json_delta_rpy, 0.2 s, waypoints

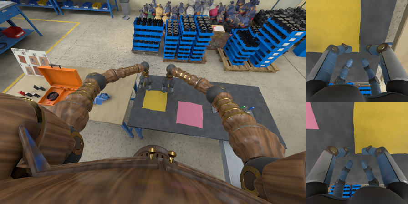R 782 -41 867, 0 0 -100, 71 71 0, 47, tips 0 -35 182, 33 0 181, 1 31 181, -33 0 181. L 780 183 867, 0 0 -100, -71 71 0, 52, tips 0 38 182, 34 -1 181, 0 -33 181, -34 0 181. Base. Camera 107 11 1744, 50 7 -86, 15 -99 0

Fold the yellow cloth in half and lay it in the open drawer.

{"right": {"position": {"x": -8.1, "y": -1.7, "z": -0.5}, "rotation": {"roll": -0.4, "pitch": 0.0, "yaw": 0.0}, "grip": 0.45, "thumb": {"thumb_x": 0.0, "thumb_y": -20.9, "thumb_z": -2.8}, "index": {"index_x": 22.1, "index_y": 0.0, "index_z": -2.3}, "middle": {"middle_x": 0.0, "middle_y": 22.1, "middle_z": -2.2}, "ring": {"ring_x": -22.3, "ring_y": 0.2, "ring_z": -2.0}}, "left": {"position": {"x": -8.2, "y": 1.5, "z": -0.6}, "rotation": {"roll": 0.4, "pitch": 0.1, "yaw": 0.0}, "grip": 0.46, "thumb": {"thumb_x": 0.0, "thumb_y": 17.1, "thumb_z": -2.9}, "index": {"index_x": 22.5, "index_y": 0.3, "index_z": -2.4}, "middle": {"middle_x": 0.0, "middle_y": -22.4, "middle_z": -2.4}, "ring": {"ring_x": -23.5, "ring_y": 0.0, "ring_z": -2.7}}, "base": {"forward": -0.1, "left": 0.0, "turn_left": 0.0}}
